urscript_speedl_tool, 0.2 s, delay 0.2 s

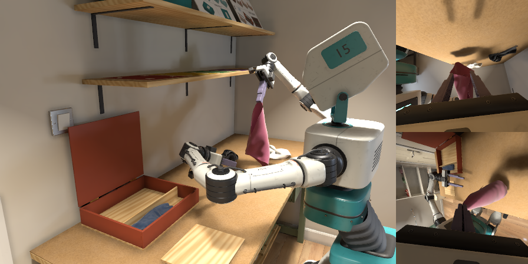R 292 192 1351, -29 72 -63, 52 67 53, 2. L 130 440 1178, 64 41 65, -71 1 70, 50. Base. Camera 596, 0 25 97, 100 1 0

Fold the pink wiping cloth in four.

speedl(in_tool([0.000, 0.000, 0.000, 0.00, 0.00, 0.00]), a=5) # right
rq_move(248) # right
speedl(in_tool([0.000, 0.000, 0.000, 0.00, 0.00, 0.00]), a=5) # left
rq_move(155) # left
set_base([0.000, 0.000, 0.00])
